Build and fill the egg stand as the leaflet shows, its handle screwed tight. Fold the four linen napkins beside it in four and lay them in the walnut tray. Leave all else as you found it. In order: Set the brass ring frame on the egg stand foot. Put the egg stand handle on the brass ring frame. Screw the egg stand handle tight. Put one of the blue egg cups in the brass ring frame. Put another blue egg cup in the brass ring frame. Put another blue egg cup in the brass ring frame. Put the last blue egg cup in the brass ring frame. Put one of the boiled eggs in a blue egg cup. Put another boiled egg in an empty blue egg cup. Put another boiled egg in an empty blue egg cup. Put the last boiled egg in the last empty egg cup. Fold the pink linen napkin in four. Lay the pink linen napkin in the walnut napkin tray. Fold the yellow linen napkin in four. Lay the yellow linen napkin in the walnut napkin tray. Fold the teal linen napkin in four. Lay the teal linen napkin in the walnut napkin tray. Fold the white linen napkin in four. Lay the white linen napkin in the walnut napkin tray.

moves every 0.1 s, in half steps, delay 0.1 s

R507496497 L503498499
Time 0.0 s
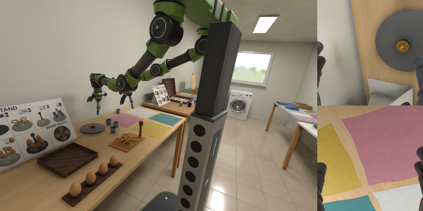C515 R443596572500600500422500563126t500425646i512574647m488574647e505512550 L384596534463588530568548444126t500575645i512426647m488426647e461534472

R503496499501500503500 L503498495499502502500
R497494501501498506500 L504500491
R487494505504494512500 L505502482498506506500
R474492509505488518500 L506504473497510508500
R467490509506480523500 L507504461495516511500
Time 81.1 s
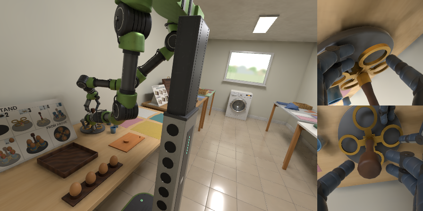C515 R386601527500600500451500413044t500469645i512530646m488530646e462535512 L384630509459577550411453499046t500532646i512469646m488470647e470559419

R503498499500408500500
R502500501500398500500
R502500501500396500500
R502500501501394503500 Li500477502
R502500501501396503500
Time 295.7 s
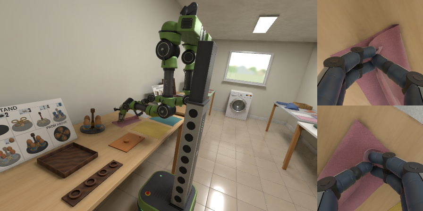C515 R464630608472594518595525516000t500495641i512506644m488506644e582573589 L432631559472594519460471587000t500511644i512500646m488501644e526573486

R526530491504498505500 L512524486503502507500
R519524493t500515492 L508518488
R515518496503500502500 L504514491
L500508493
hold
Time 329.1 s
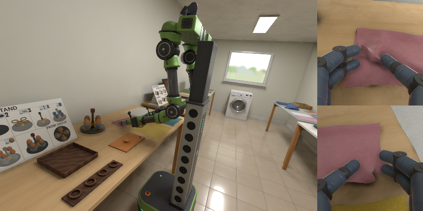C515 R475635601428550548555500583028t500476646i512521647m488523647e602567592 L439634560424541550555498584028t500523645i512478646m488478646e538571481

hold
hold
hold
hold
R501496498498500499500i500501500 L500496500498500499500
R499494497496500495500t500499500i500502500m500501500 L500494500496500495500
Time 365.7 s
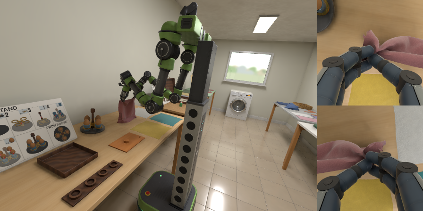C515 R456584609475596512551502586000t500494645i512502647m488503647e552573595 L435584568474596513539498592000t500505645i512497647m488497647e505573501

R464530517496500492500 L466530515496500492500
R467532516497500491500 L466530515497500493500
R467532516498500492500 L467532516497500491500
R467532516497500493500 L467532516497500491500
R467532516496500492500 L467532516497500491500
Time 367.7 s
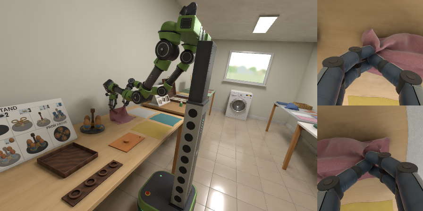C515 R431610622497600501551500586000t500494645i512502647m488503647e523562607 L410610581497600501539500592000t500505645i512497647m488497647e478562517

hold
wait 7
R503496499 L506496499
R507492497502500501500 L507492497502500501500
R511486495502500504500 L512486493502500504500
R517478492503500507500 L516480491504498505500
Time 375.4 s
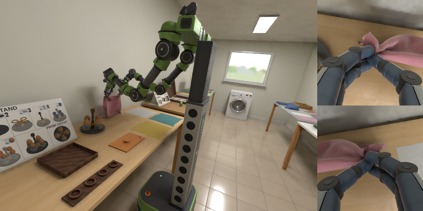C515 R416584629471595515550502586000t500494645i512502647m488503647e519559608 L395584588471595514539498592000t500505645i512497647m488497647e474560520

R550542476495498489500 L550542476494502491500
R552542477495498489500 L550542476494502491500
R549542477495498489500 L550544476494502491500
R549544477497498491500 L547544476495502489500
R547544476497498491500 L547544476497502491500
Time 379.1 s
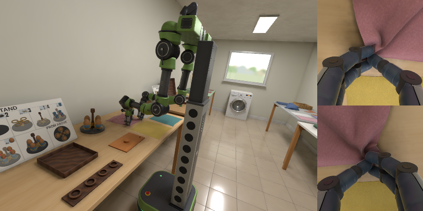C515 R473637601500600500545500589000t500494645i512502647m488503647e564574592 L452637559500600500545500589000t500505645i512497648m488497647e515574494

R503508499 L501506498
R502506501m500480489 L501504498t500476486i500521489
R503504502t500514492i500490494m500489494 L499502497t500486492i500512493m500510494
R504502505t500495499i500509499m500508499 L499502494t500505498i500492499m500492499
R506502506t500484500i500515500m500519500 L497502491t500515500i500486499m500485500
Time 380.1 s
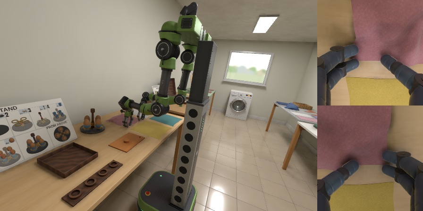C515 R474638603500600500545500589036t500473645i512528646m488526646e564574592 L451638557500600500545500589034t500525645i512473646m488475647e515574494

R504500508t500504499i500498500m500496499 L497500491t500502500m500498500
R506500506t500516496i500487498m500491497 L497500491t500492499i500506500m500506499
R507500507t500525492i500479496m500485495 L497500491t500483496i500512498m500513497
R507500507t500522491i500480495m500485495 L498500492t500476491i500518495m500519494
Rt500512496i500488498m500490498 L500500493t500482493i500514496m500515496
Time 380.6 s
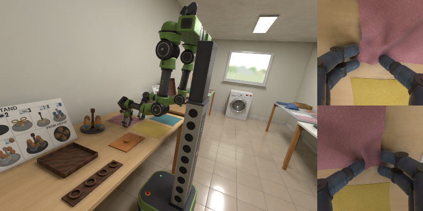C515 R475638605500600500545500589011t500488640i512518643m488515643e564574592 L450638555500600500545500589021t500517643i512478645m488480645e515574494

Rt500501502i500497501m500497501 Lt500493498i500506499m500507499
Rt500494505i500502503m500502503 L501498498t500518507i500490504m500487505
Rt500480507i500514504m500516504 Lt500521508
Li500490503m500487503
Ri500510502m500512502 Lm500494501
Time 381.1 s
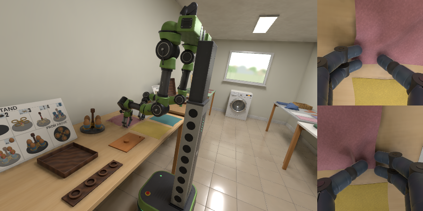C515 R475638605500600500545500589016t500484643i512517645m488516645e564574592 L450638555500600500545500589025t500521645i512479646m488480646e515574494

Rt500493502 Lm500496500
Lt500503500m500498500
Rt500496501 Lm500499500
R500502500503500499500 Lt500503500
R500502500504500498500
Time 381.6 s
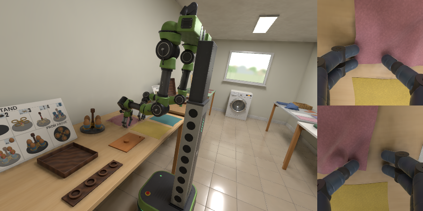C515 R475638605500600500545501589032t500475645i512524646m488524646e564574592 L450638555500600500545500589033t500525645i512476646m488475646e515574494

R501502498507500497500t500497501 Li500499500
R501502498509500497500
R502502501511500495500
R504504505
R508504510505500496500 Lt500501501
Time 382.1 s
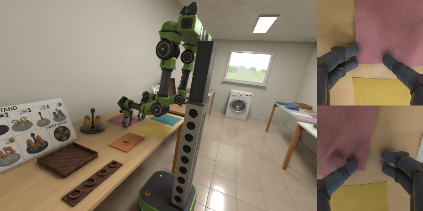C515 R475638605502600504545495589033t500474645i512524647m488524646e564574592 L450638555500600500545500589034t500526645i512476646m488475646e515574494

R510506514 Lt500500501i500499500
R512506518
R512506518t500501500
R512506518
R512506518t500502500
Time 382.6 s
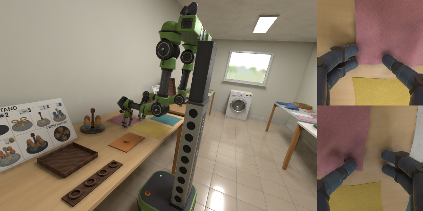C515 R476638608503600505545494589035t500472646i512524647m488524646e564574592 L450638555500600500545500589034t500526646i512475646m488475646e515574494

R512506518
R510506514t500502500
R508506510t500503500
hold
R505506503
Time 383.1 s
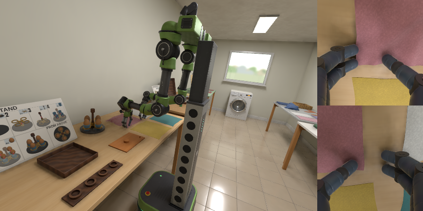C515 R478638611503600505545494589033t500474645i512524647m488524646e564574592 L450638555500600500545500589034t500526646i512475646m488475646e515574494

Lt500500499
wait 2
R504498501500502500500 L500494500
R503490502499504502500t500501501 L500486500500496500500
R501472503495510504500 L499472502500492500500
R495456504491514506500t500498500i500502500m500502500 L496460502500486500500t500501500i500499500m500499500
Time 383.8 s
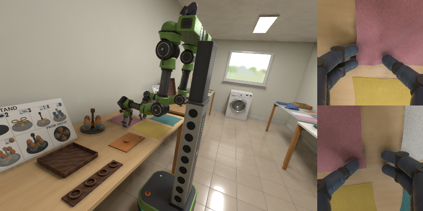C515 R478637611502600504546495589031t500475646i512524647m488524646e565574592 L450637555500600500544500590034t500526645i512475646m488475646e515574494

R486448507491526506500 L488454507500478500500
R473450508495536504500t500496499i500503500m500503500 L476452510500468500500t500503500i500497500m500497500
R457454514497542501500i500503500 L462456518500462500500i500498500
R444458515500542500500t500496500i500504500m500503500 L451460523500460500500t500503500i500497500m500497500
R434460519500540500500 L442464526502464501500
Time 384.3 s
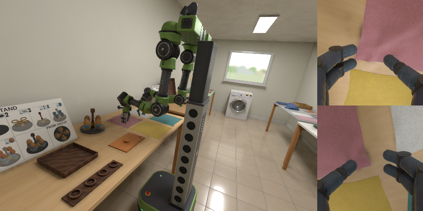C515 R473627613500600500564500577038t500472645i512527647m488527646e564574592 L445628557500600500525500597039t500529645i512473647m488473646e514574494

R432466519500540500500t500497500i500503500m500504500 L439466529502466501500t500502500i500497500m500497500
R431472521500540500500 L437470530499466502500m500498500
R432480519502542501500m500502500 L437476530499464502500t500502500i500498500m500498500
R438488516502544501500t500499500 L435484529499462502500
R447494515501546503500 L434490530502460501500
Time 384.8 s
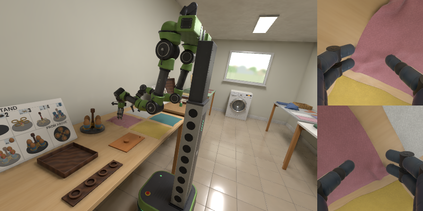C515 R458621618501600500584499554045t500468645i512531647m488531646e554573596 L432622563500600499499501600044t500531645i512470647m488470646e506573500

R452498514499546502500 L434494530502458501500
R455500513501546503500 L437496530502458501500
R461504512502542501500 L442498526499462502500
R466504511502538501500 L451498523499466502500
R476504508500528500500 L463498516501476503500
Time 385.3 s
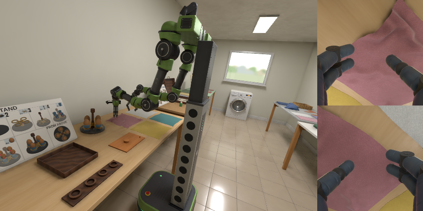C515 R448621621500600500597500524045t500468645i512531647m488531646e547572598 L418621570500600500470500595045t500532645i512469647m488469646e496571506

R485504504500518500500 L477498509502484501500
L489498505502492501500
R498500499502504501500
R501498498
hold
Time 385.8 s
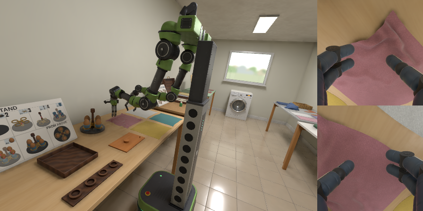C515 R445622622500600500599500513045t500468645i512531647m488531646e545571598 L414621572500600500461500592045t500532645i512469647m488469646e493570508

hold
R503502499500502500500 L504502498500498500500
R504504498500504500500i500499500 L508504496500496500500
R507508497500506500500t500504500i500497500m500497500 L513506495500492500500t500497500i500503500m500503500
R508512496500510500500t500503500 L520510492500488500500t500498500i500502500m500502500
R509516494500512500500t500506499i500496499m500496499 L526514491500484500500t500496499i500504499m500504499
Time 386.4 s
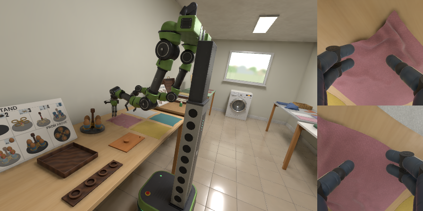C515 R445623622500600500599500511044t500469645i512530647m488531646e545571598 L414622572500600500459500591045t500532645i512470647m488470646e494570508

R510520492500516500500t500502500i500498500m500497500 L528518490498480499500t500498500i500502500m500502500
R510524492501518498500t500504500i500497500 L528522490498476499500t500496500i500503500m500503500
R510526492499520497500t500508498i500494499m500494499 L528524490498474499500t500499501
R509528494499520497500t500501500i500499500m500499500 L527526489500474500500t500497500i500503500m500503500
R508528496500518500500t500507498i500494499m500494499 L524528490500472500500t500491498i500508499m500507499
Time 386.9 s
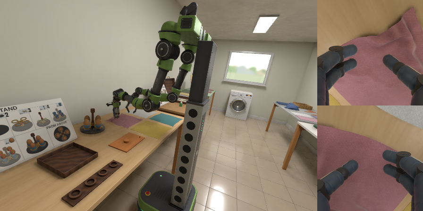C515 R447627620501600500600499500033t500475645i512525646m488526646e547572597 L420626570501600499446501584036t500527645i512474646m488474646e499572505

R505530496500514500500t500497501i500501501m500501501 L520530492499474502500t500498500i500502500m500501500
R505530496500510500500t500497501 L516532494499476502500t500494499i500505499m500505499
R503528499m500502501 L513534495500482500500t500504502i500497501m500498501
R503526499 L509534497t500503501
R501522498500502500500 L507532497500494500500
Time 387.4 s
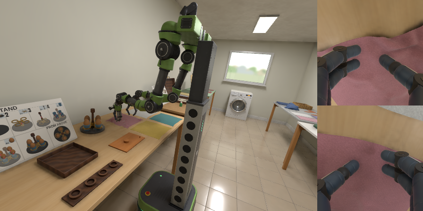C515 R448634620502600499599498490032t500475645i512524647m488524646e548572596 L423632568501600499432501573026t500522644i512479646m488478646e504573503

R501520498 L505530496
R501514498 L504522498500496500500
R503510499 L504514498500498500500
hold
hold
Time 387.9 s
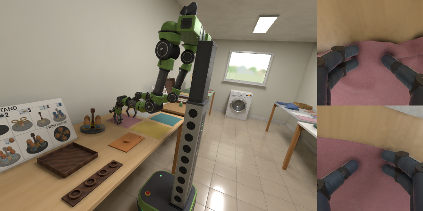C515 R448638620502600499599498489033t500474645i512524647m488525647e547572596 L424638568501600499429501570032t500525645i512476647m488476647e504573503

R501502498500498500500t500504500i500495500m500496500 L503502499500502500500t500496500i500505500m500505500
R501502498500496500500m500495500 L502502501500506500500
R501502498500494500500t500504500i500495500m500495500 L502502501500508500500t500495500i500506500m500505500
R501502498500492500500t500504500i500495500m500495500 L502502501500510500500t500496500i500505500m500505500
R502502497500492500500t500504500i500495500m500495500 L503502499500510500500t500496500i500505500m500505500
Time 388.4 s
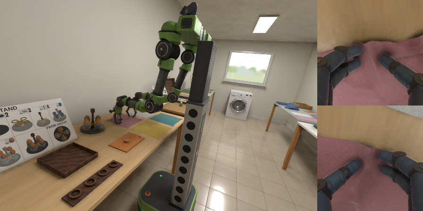C515 R448638620502600500600498490025t500478645i512520647m488521647e547572596 L424638568501600499431501572024t500521645i512480647m488480647e504573503

R501500496500492500500t500504500i500495500m500495500 L503502499500508500500t500496500i500505500m500505500
R501500496500492500500t500504500i500495500m500495500 L503502499498508499500t500496500i500505500m500505500
R499500497500492500500t500504500i500495500m500495500 L503502499498508499500t500496500i500505500m500505500
R501500498500492500500t500504501i500495500m500495500 L502502501500510500500t500496500i500505500m500505500
R501500498500492500500t500504501i500495500m500495500 L504502501500510500500t500496500i500505500m500505500
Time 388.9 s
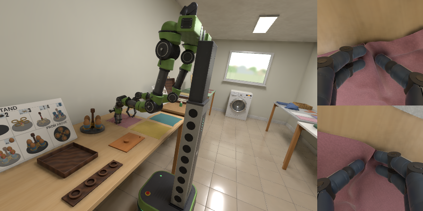C515 R447638619501600500600499496013t500483645i512513647m488514647e547572596 L424638568501600499435501576012t500516645i512487647m488487647e503573503

R502502497500492500500t500504500i500495500m500495500 L504502501500510500500t500496501i500505500m500505500
R502502497500492500500t500505500i500495500m500495500 L504502501500508500500t500496500i500505500m500505500
Rt500505500i500495500m500495500 L502502501500506500500t500496500i500505500m500505500
Rt500505500i500495500m500494500 Lt500495500i500505500m500505500
Rt500505500i500494500m500494500 Li500505500m500505500
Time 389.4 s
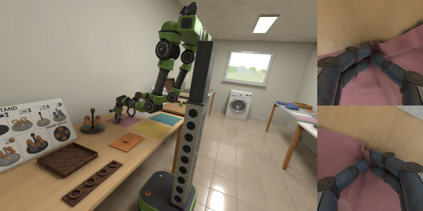C515 R447638619501600500600499502000t500490645i512507647m488507647e547572596 L425638568500600499440501580000t500510645i512494647m488494647e503573503

Rt500505500i500494500m500494500 Lt500495500i500505500m500505500
Rt500506497i500494497m500494497 Lt500495498i500504498m500505498
Rt500517492i500486493m500486493 Lt500485493i500512494m500513494
Rt500525486i500480489m500479489 Lt500477487i500519490m500520490
Rt500526485i500479489m500478489 Lt500475485i500520489m500521489
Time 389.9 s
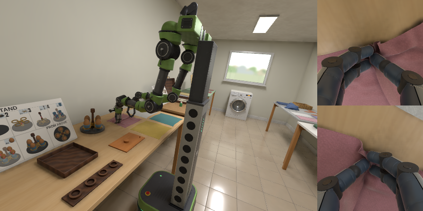C515 R447638619501600500600499502000t500491646i512504647m488504647e547572596 L424638569500600499441501581000t500508646i512497647m488496647e503572503

hold
R503502499
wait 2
R503500499 L502500497
R503496499 L502496497500502500500
R503490499500498500500 L501490498
R502482501 L501482498500504500500
R502472501502496501500 L501472498500504500500
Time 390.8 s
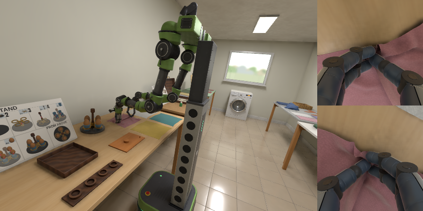C515 R447638619501600500600499502000t500492646i512502647m488503647e547572596 L424638568500600499441501581000t500507645i512499646m488497647e503573503

R502464501 L501464498502504501500
R503458499501496503500 L500456500502506501500
R501452498 L500452500
R500450500499496502500 L497450501500506500500
R500450500 L497450501
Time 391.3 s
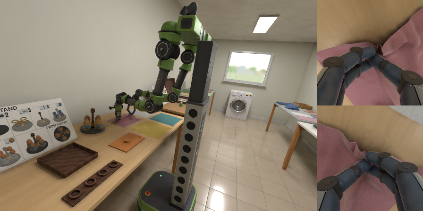C515 R447630619500600500600500505000t500492646i512502647m488503647e548572596 L424630568500600500444500583000t500507645i512499646m488497647e504573502

R499450502 L496450502500504500500
R499450502500498500500 L496450502
R496448502 L493448503
R496450502500498500500 L493448503500502500500
R496450502500498500500 L492450502
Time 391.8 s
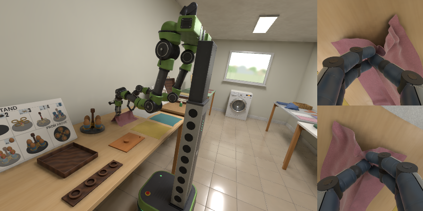C515 R447620619500600500600500507000t500492646i512502647m488503647e547572596 L423620569500600500446500584000t500506645i512499646m488497647e502572503

R496450502 L491452503500502500500
R495450504500498500500 L491452503500502500500
R495450504500498500500 L492450504
R495454504 L492454504500502500500
R496458502500498500500 L493458503
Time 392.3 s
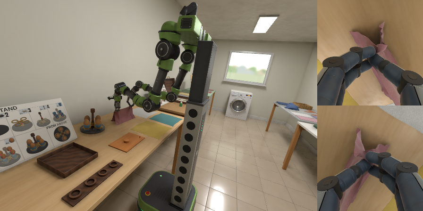C515 R445610620500600500600500508000t500492646i512502647m488503647e545571597 L421610570500600500447500585000t500506645i512499646m488497647e499572505

R496466502 L493464503
R497470501 L494470501
R499478502 L497478501
R500486500 L500486500
hold
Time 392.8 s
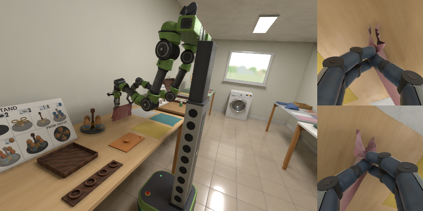C515 R444602620500600500600500509000t500492646i512502647m488503647e542570598 L419602571500600500448500585000t500506645i512499646m488497647e496571507

hold
R503498499
hold
hold
hold
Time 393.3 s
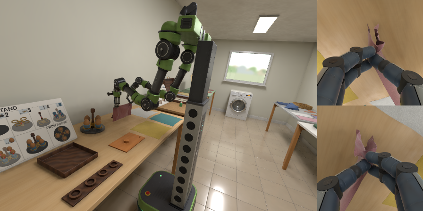C515 R444602620500600500600500509000t500492646i512502647m488503647e542570598 L419602571500600500448500585000t500506645i512499646m488497647e496571507

hold
hold
hold
hold
hold
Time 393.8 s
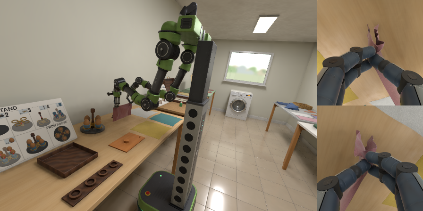C515 R444602620500600500600500509000t500492646i512502647m488503647e542570598 L419602571500600500448500585000t500506645i512499646m488497647e496571507

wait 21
R503500499 L501500498500502500500
R504502498502498501500 L502502497502502501500
R507508497 L505508496502502504500
R509512497502498504500 L509512494
R515516496503498507500 L516518491503502507500
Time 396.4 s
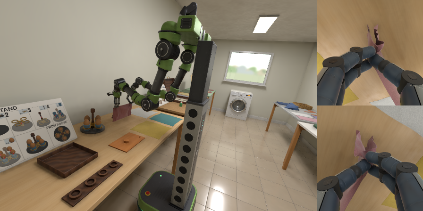C515 R445603620499600500600501510000t500492646i512502647m488503647e542570598 L420603571499600501449499586000t500506645i512499646m488497647e497571507

R519520493504498508500 L517522490503502507500
R523526491505496511500 L522526488505504511500
R524530490507496512500 L523528487505504513500
R528532487507496514500 L526530486505504513500
R528530487507496514500 L527530485505504513500
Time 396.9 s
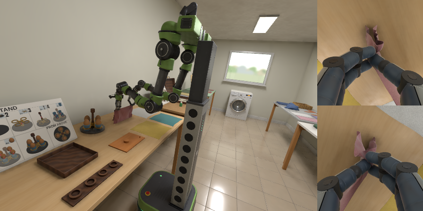C515 R448608618493600504599507512000t500492646i512502647m488503647e550572596 L423608569492600504451493587000t500506645i512499646m488497647e503573502

R529530488507496514500 L527530485505504513500
R529530488507496512500 L529530486505506513500
R531530487507496512500 L529530486505504513500
R529530486507496512500 L529530486505504513500
R529530486508496513500 L527530485507504514500
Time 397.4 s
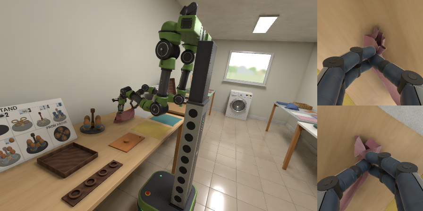C515 R454614616483598508598515515000t500493645i512502647m488503647e562574592 L429614566483598508454485588000t500506645i512499646m488497647e513574495

R531530487508494513500 L529530486507504514500
R531530487508494513500 L530530484504504515500
R531530487508496513500 L530530484504504515500
R531528487508496513500 L530528484504506515500
R531528487508496513500 L530530484505506513500
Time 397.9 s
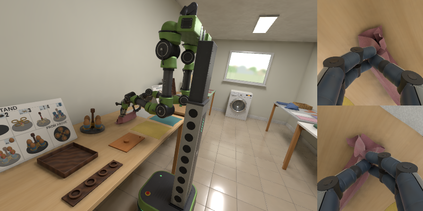C515 R459621613474596513595523520000t500493645i512502647m488503648e573574589 L434621563473596513459477588000t500506645i512500646m488497647e523574488

R531528487507496514500 L530528484505504513500
R529530486507496514500 L529530486505504513500
R531530487508496513500 L530528484505504513500
R531528487510496514500 L530528484506504516500
R532528485508496513500 L530526484506504516500
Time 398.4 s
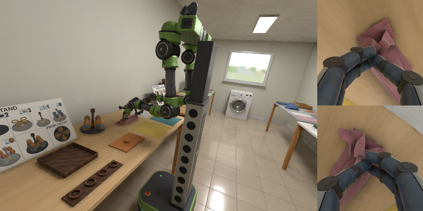C515 R465627610465592518592530524000t500493645i512502646m488503648e584572587 L440627560465592517465470589000t500506645i512500646m488497647e531572481

R532528485508496513500 L531528482504504515500
R533528486507496512500 L531528482504504512500
R533526486507496512500 L530526484504504512500
R531524487508496510500 L531524487504504512500
R529522486508498510500 L528522487505502511500
